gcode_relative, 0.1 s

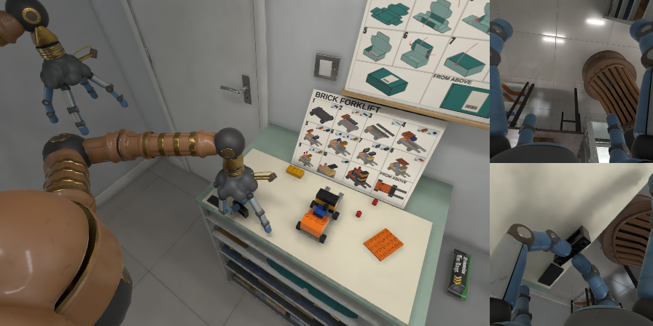R 408 -511 50, 0 0 -100, -45 89 0, 9, tips 0 -14 162, 127 0 171, 0 15 162, -129 0 170. L 745 -119 335, 0 0 -100, 0 -100 0, 195, tips 0 110 179, 110 0 179, 0 -110 179, -110 0 179. Base. Camera -73 -448 748, 69 -14 -71, -29 -95 -9

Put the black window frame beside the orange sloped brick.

T1 G91 G1 X-1.0 Y-1.4 Z13.0 A0.0 B0.0 C0.0 S0.0
